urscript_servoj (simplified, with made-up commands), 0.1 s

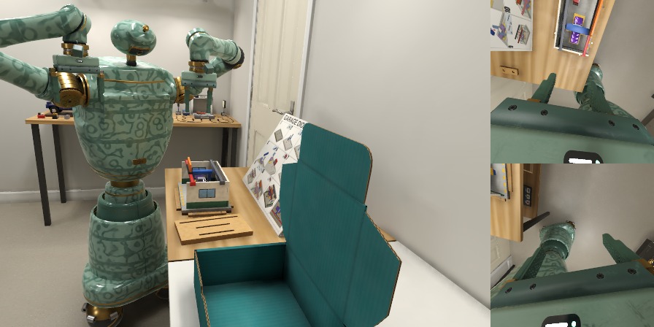R joints 152 65 -99 128 -99 132 -161, 340 -268 296, 0 0 -100, 0 -100 0, 110. L joints 135 19 -99 90 156 -111 75, 493 51 272, 1 -2 -100, -49 -87 1, 60. Torso joints 222. Base. Camera 1355 -579 410, -67 68 -29, 70 71 6
right: servoj([2.6529, 1.1324, -1.7236, 2.2417, -1.7353, 2.2977, -2.8113])
right: rq_move(0)
left: servoj([2.3605, 0.3243, -1.7320, 1.5632, 2.7198, -1.9339, 1.3147])
left: rq_move(115)
set_torso([0.222])
set_base([0.000, 0.000, 0.0000])

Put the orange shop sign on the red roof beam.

left: servoj([2.3573, 0.3414, -1.7361, 1.5939, 2.7162, -1.9268, 1.3216])
set_base([0.000, 0.000, -0.0002])
